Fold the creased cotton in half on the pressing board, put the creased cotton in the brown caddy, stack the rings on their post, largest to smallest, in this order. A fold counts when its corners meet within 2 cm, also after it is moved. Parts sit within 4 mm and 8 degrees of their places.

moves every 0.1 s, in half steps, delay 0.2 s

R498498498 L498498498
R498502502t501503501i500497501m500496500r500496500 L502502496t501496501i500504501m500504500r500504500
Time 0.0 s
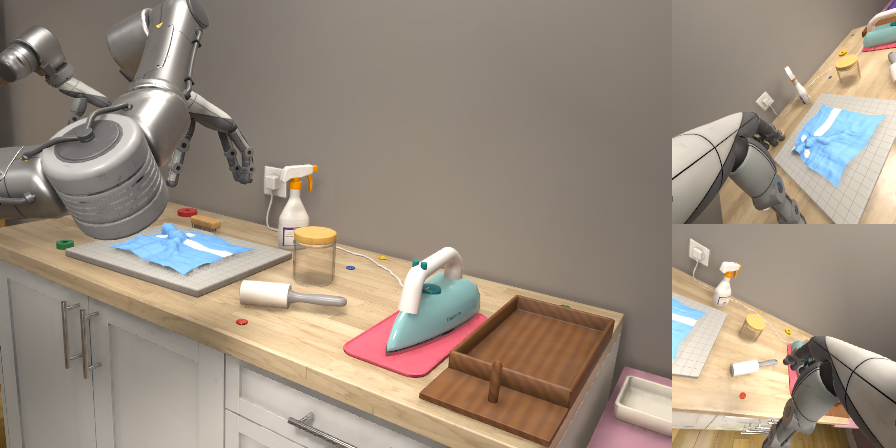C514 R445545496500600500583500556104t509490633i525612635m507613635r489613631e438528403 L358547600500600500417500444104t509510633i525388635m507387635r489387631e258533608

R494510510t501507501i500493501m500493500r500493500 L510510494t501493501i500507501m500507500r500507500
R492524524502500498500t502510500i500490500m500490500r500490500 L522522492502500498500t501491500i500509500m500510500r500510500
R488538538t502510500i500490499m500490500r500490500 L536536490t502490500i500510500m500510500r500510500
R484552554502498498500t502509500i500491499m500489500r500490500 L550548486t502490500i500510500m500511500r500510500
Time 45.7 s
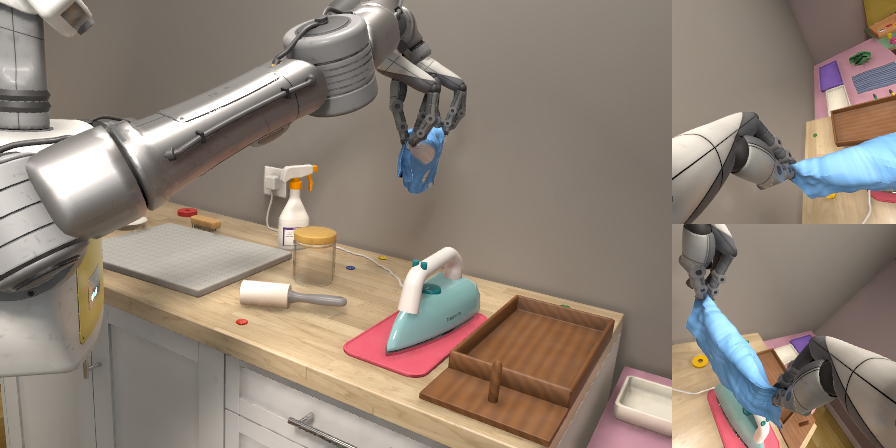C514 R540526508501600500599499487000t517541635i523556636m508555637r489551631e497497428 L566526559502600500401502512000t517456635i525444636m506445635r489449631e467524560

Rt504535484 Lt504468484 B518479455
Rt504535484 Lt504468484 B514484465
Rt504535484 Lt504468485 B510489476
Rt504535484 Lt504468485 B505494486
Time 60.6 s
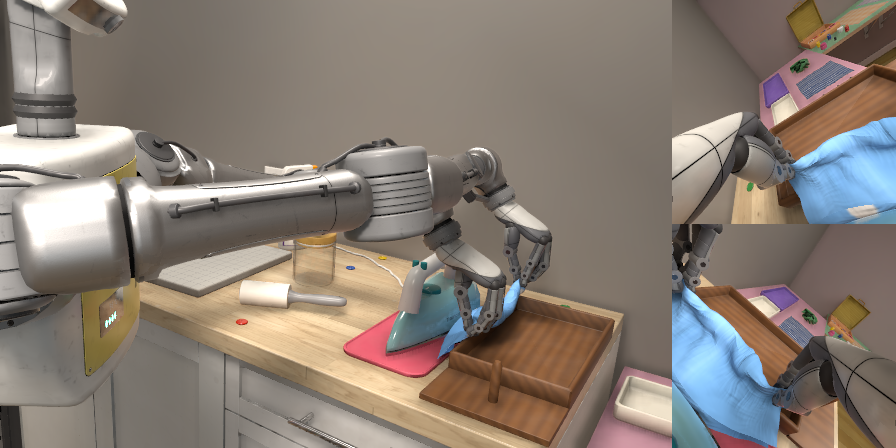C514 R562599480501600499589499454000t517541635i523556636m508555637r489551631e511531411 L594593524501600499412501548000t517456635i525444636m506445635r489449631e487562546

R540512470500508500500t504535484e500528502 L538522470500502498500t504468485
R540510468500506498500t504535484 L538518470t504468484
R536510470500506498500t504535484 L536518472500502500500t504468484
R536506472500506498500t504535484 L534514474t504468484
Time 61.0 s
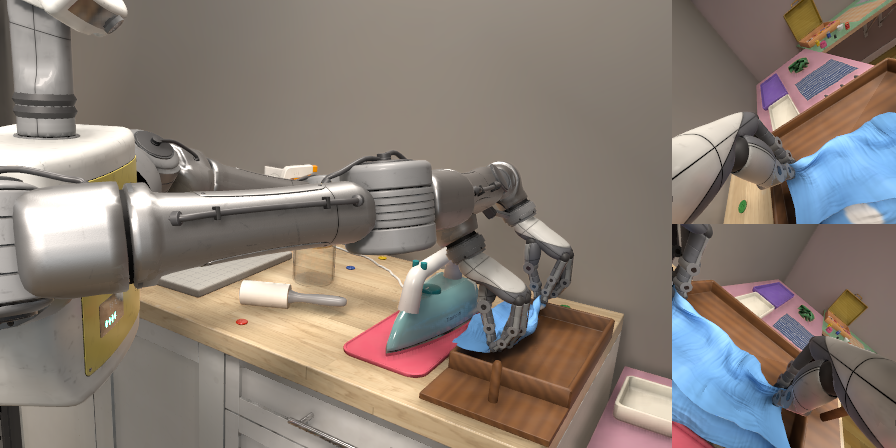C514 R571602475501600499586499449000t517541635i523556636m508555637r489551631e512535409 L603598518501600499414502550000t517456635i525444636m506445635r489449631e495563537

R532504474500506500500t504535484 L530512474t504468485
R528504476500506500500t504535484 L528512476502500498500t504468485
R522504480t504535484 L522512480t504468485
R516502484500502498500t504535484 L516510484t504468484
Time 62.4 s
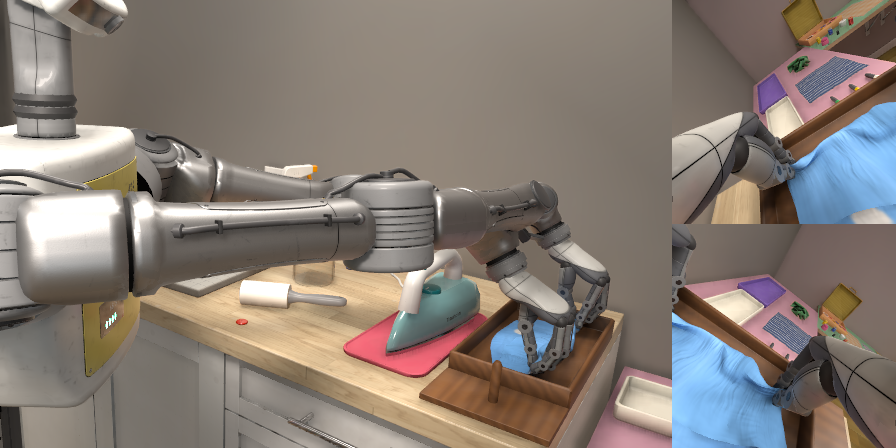C514 R584606466502600499582498443000t517541635i523556636m508555637r489551631e512539409 L616606510501600499414502551000t517456635i525444636m506445635r489449631e507559519

R496492496t497480500i500517500m499516499r500519499 L494490496t496523500i499481499m500481500r500481499
R496490496i500516500m500513499 L494488498i499484499m500488500
R494486496t499494500i500509500m500505499 L494486498t499506500i499494499
R494480498i500503500 L494480498r500498500
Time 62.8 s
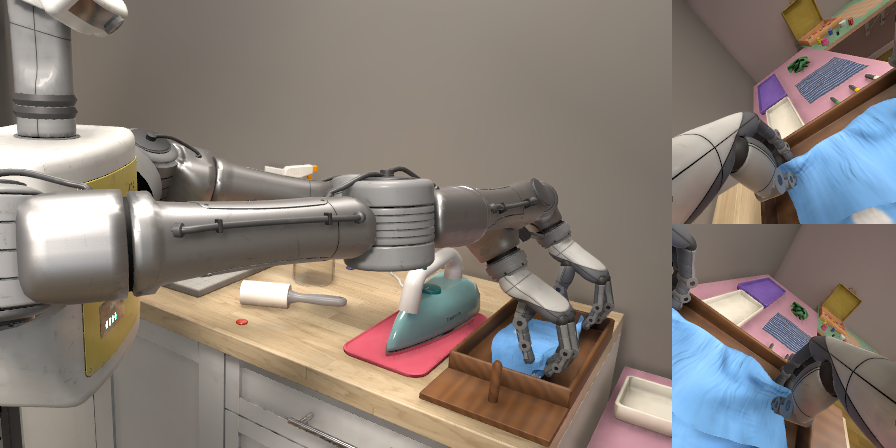C514 R584605466502600499582498443025t515530634i524569636m506572636r489574632e512538409 L616605509501600499414502551026t515470634i525428636m506427635r489428632e507559519

R494478498 L492476498
R490474500 L488472500
R488470502 L486470502
R484468504 L482468506
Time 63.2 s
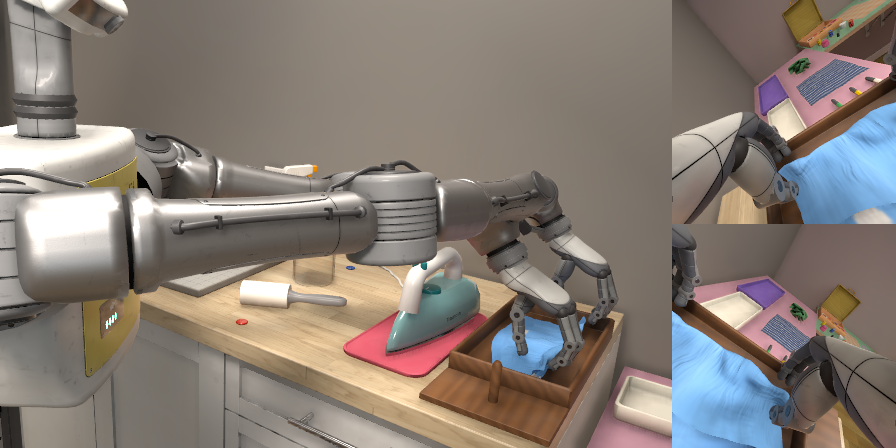C514 R584602466502600500582498443038t514523634i524578636m506577635r489578631e512536409 L616602510501600499414501551038t514476634i524422635m506422635r489422631e507557520

R482468506 L480468508
R482474506 L482474508
R486480504 L486480504
R492490500
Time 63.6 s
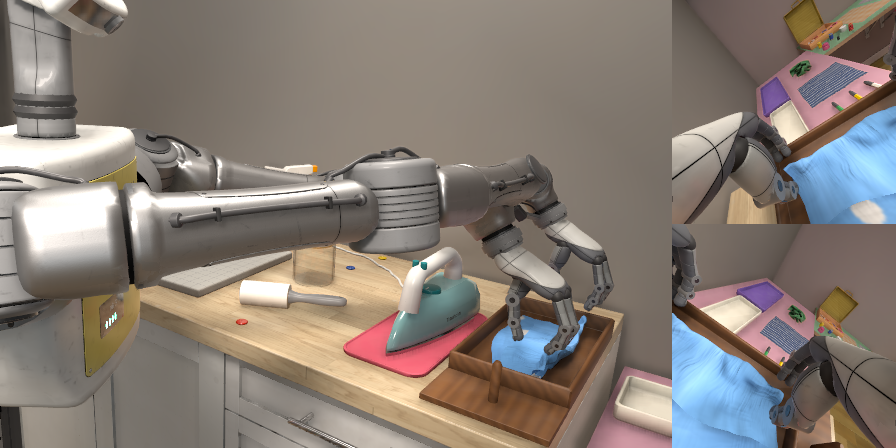C514 R581596467502600500582498443038t514523634i524578636m506577635r489578631e512532408 L613596511501600499414502551038t514476634i524422635m506422635r489422631e505557524

L494494498
hold
hold
L496506490498500498500
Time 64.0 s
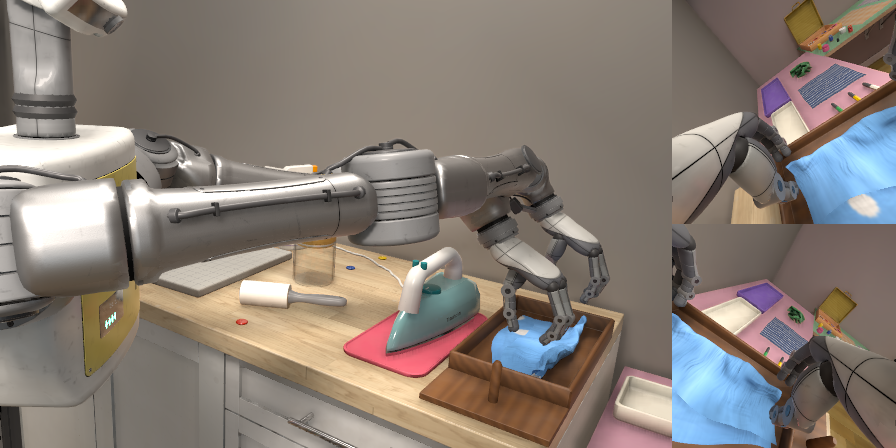C514 R580593468502600499582498443038t514523634i524578636m506577635r489578631e512531409 L612593512501600499414502551038t514476634i524422635m506422635r489422631e504557526

L496516484498500494500
L496528476496500492500e494524504
L496538474496500492500
L496538482496500494500
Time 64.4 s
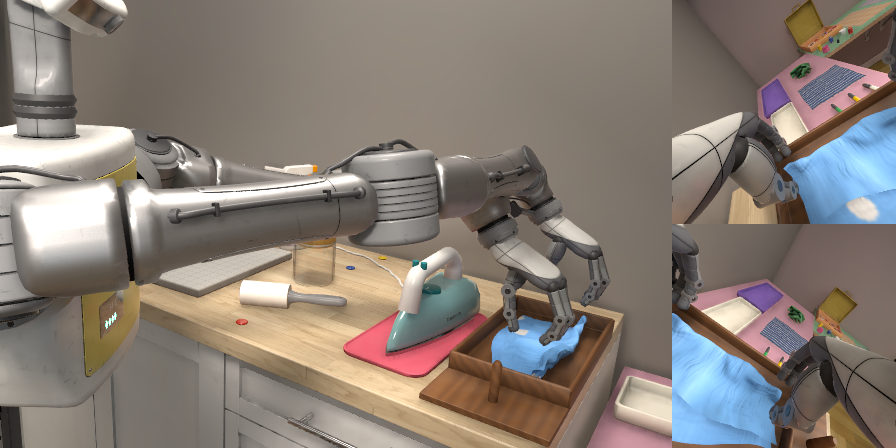C514 R580593468502600499582498443038t514523634i524578636m506577635r489578631e512531409 L612596510504600498414504551038t514476634i524422635m506422635r489422631e502560528

L498534490
L496530494
L496528496
L496520498
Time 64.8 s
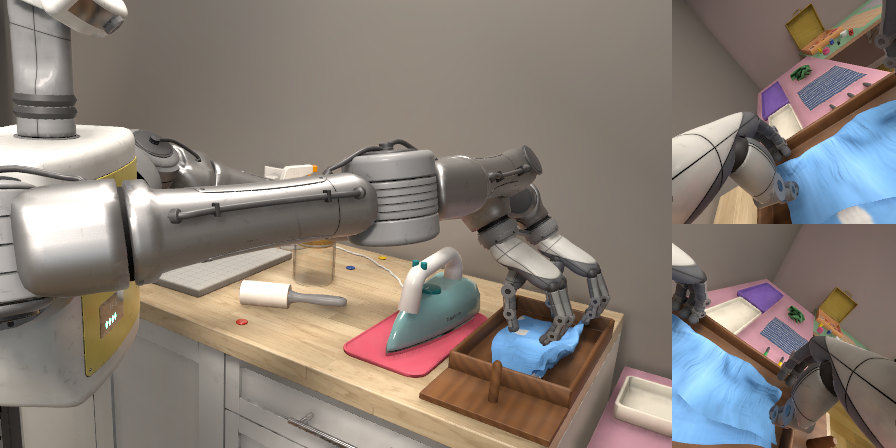C514 R580593468502600499582498443038t514523634i524578636m506577635r489578631e512531409 L612603507507600495414508551038t514476634i524422635m506422635r489422631e500565528

L496512498
L496504498
hold
hold
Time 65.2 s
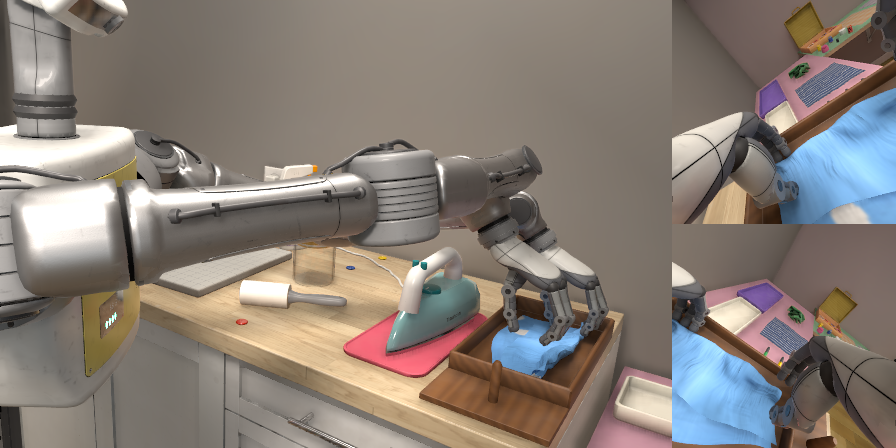C514 R580593468502600499582498443038t514523634i524578636m506577635r489578631e512531409 L612608507507600495414508551038t514476634i524422635m506422635r489422631e500567528

L494498500
L492498502
L488498506
L486498510
